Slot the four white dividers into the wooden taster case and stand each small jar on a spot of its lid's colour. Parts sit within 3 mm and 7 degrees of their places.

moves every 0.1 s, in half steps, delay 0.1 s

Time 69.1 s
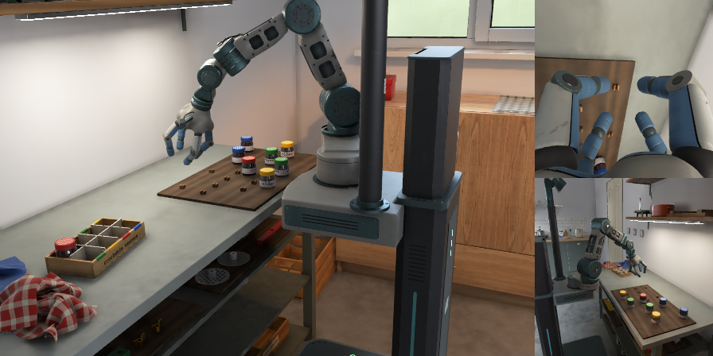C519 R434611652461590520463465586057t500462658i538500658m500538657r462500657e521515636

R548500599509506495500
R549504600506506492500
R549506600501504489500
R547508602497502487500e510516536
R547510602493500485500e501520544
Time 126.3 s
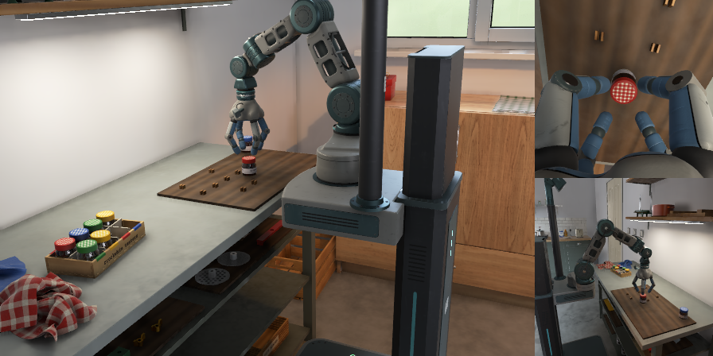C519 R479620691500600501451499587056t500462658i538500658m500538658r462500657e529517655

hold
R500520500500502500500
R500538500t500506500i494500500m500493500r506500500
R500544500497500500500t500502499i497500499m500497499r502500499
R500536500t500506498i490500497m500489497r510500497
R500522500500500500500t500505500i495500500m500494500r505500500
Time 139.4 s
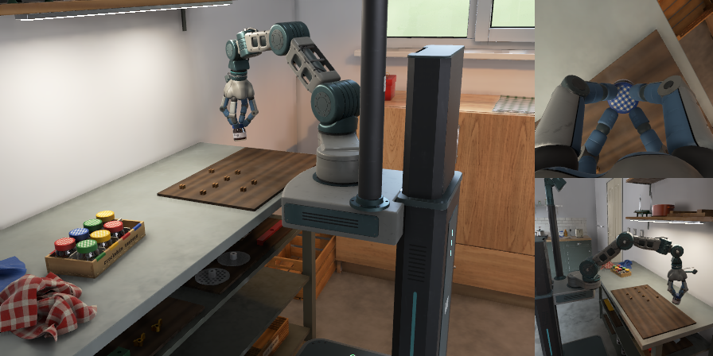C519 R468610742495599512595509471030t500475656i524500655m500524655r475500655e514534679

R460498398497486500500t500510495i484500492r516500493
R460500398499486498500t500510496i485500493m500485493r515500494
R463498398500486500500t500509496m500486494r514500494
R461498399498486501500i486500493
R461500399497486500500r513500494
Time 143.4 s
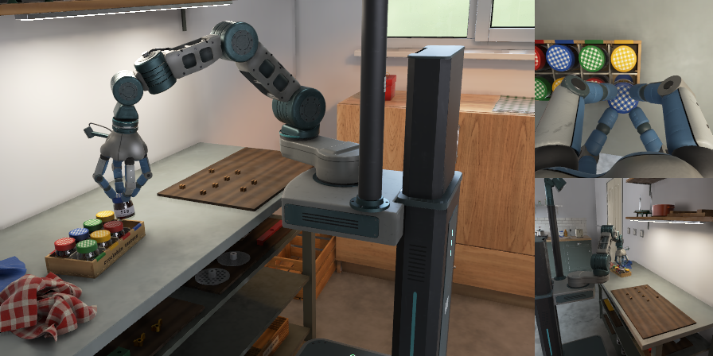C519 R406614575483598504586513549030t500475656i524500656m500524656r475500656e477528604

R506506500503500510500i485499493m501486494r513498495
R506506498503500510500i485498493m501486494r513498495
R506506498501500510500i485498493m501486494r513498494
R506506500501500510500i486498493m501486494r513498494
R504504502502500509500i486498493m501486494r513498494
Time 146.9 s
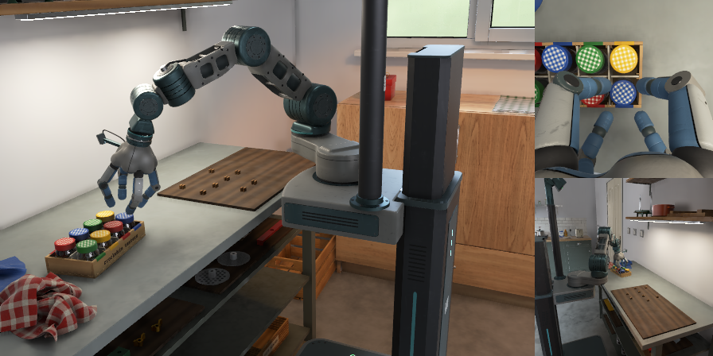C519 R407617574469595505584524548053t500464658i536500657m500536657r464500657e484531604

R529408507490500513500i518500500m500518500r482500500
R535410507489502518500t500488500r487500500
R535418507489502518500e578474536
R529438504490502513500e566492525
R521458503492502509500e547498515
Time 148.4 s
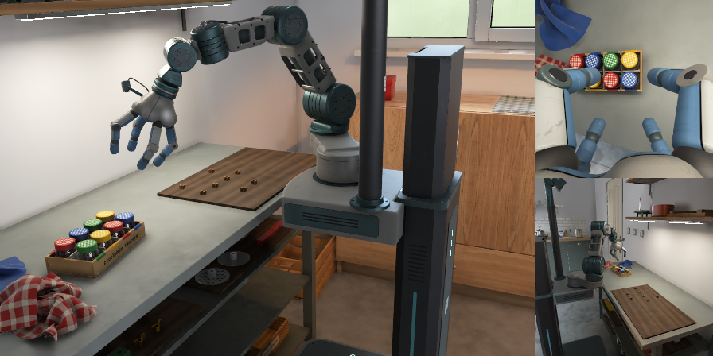C519 R417590576454588494579544543089t500446658i554500657m500554657r446500657e508520615

hold
hold
hold
hold
hold
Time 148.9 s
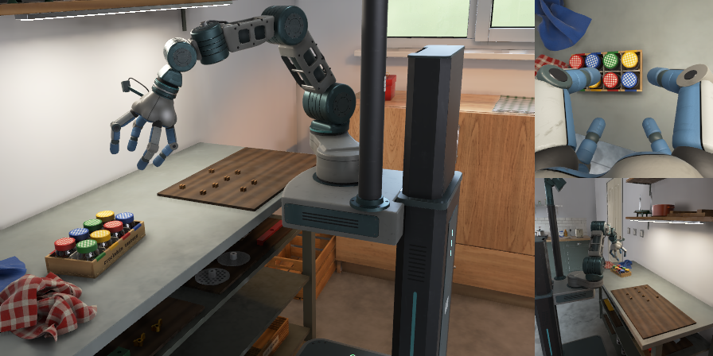C519 R417590576454589494579544543089t500446658i554500657m500554657r446500657e508520615

done
